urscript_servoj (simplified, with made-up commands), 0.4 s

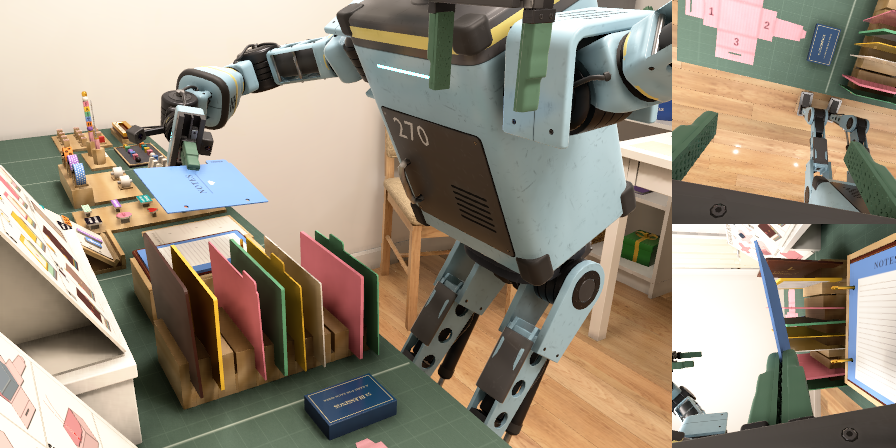R joints 79 73 -68 115 -28 37 -7, 456 -186 200, 20 95 -23, 19 -27 -95, 1. L joints 20 118 38 117 -49 102 -138, 329 353 402, 0 0 -100, 0 -100 0, 110. Torso joints 424. Base. Camera 738 810 506, -45 -81 -38, -87 49 0
right: servoj([1.3750, 1.2683, -1.1820, 2.0052, -0.4826, 0.6511, -0.1283])
right: rq_move(253)
left: servoj([0.3549, 2.0584, 0.6579, 2.0468, -0.8604, 1.7813, -2.4010])
left: rq_move(0)
set_torso([0.424])
set_base([0.000, 0.000, 0.0000])

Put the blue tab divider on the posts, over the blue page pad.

right: servoj([1.1135, 1.2252, -1.1478, 1.9616, -0.1891, 0.5072, -0.4025])
right: rq_move(255)
set_base([0.000, 0.000, -0.0002])
